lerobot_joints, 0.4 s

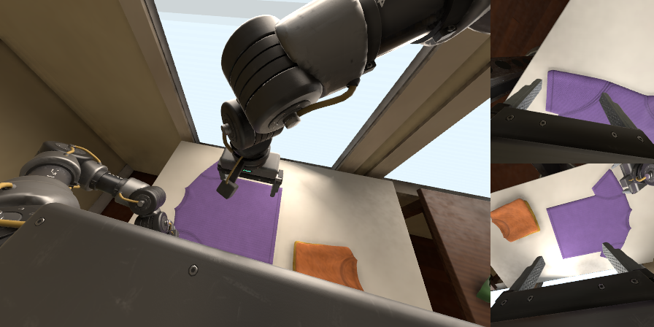R joints 126 -11 -98 119 -59 23 -137, 311 56 416, 0 0 -100, 0 100 0, 110. L joints 51 56 -117 133 -56 -47 94, 158 323 65, -13 -1 -99, 88 46 -12, 110. Torso joints 879. Base. Head 14 54. Camera 121 18 785, 56 14 -81, 25 -97 0
{"right_j1.pos": 125.5, "right_j2.pos": -10.5, "right_j3.pos": -98.4, "right_j4.pos": 119.1, "right_j5.pos": -59.1, "right_j6.pos": 23.0, "right_j7.pos": -136.7, "right_grip.pos": 100, "left_j1.pos": 51.4, "left_j2.pos": 55.6, "left_j3.pos": -117.0, "left_j4.pos": 132.7, "left_j5.pos": -56.2, "left_j6.pos": -47.2, "left_j7.pos": 93.9, "left_grip.pos": 100, "t1.pos": 878.9, "forward.pos": 0.0, "left.pos": 0.0, "turn_left.pos": 0.0, "pan.pos": 14.3, "tilt.pos": 54.4}

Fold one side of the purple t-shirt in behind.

{"right_j1.pos": 125.4, "right_j2.pos": -10.6, "right_j3.pos": -98.4, "right_j4.pos": 119.1, "right_j5.pos": -59.1, "right_j6.pos": 22.9, "right_j7.pos": -136.7, "right_grip.pos": 100, "left_j1.pos": 50.5, "left_j2.pos": 50.7, "left_j3.pos": -116.3, "left_j4.pos": 134.2, "left_j5.pos": -60.0, "left_j6.pos": -55.6, "left_j7.pos": 104.5, "left_grip.pos": 100, "t1.pos": 879.7, "forward.pos": 0.0, "left.pos": 0.0, "turn_left.pos": 0.0, "pan.pos": 14.3, "tilt.pos": 54.4}
